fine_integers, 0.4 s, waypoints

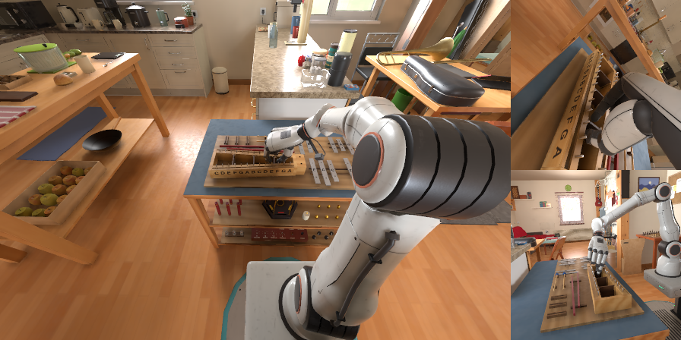R 572 70 802, 26 7 -96, 8 99 9, 7, tips 21 46 176, 22 87 178, 9 62 100, -14 58 90, -31 57 80. Base. Head 0 48. Camera 20 156 1349, 67 0 -74, 0 -100 0
57212,7015,80237,1255,28792,1127,676,2081,4637,17637,2198,8677,17822,941,6207,9984,-1403,5772,8969,-3102,5658,8009,0,0,0,12,8362

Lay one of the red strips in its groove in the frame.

57296,6954,85711,1267,28760,1120,625,2079,4670,17637,2172,8724,17749,877,6262,10474,-1400,5756,9375,-3043,5561,8414,-5,-5,1,30,8371
